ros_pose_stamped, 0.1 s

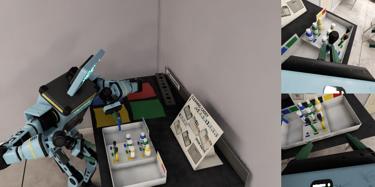R 468 -272 153, 61 48 -64, 62 -78 0, 110. L 469 5 188, 72 -39 -58, -48 -88 -1, 13. Base. Camera 1242 -1085 1216, -42 74 -53, 88 48 -2
right_pose: {position: {x: 0.4675, y: -0.2719, z: 0.1531}, orientation: {x: -0.853, y: -0.299, z: -0.403, w: 0.139}}
right_gripper: {position: 0.1100}
left_pose: {position: {x: 0.4692, y: 0.0053, z: 0.1881}, orientation: {x: 0.860, y: -0.222, z: 0.446, w: 0.112}}
left_gripper: {position: 0.0134}
base: {forward: 0.0000, left: 0.0000, turn_left: 0.000}

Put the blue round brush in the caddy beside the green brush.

right_pose: {position: {x: 0.4675, y: -0.2720, z: 0.1532}, orientation: {x: -0.853, y: -0.299, z: -0.404, w: 0.139}}
left_pose: {position: {x: 0.4540, y: -0.0282, z: 0.1838}, orientation: {x: 0.853, y: -0.248, z: 0.443, w: 0.125}}
left_gripper: {position: 0.0080}
base: {forward: -0.0001, left: 0.0001, turn_left: 0.000}
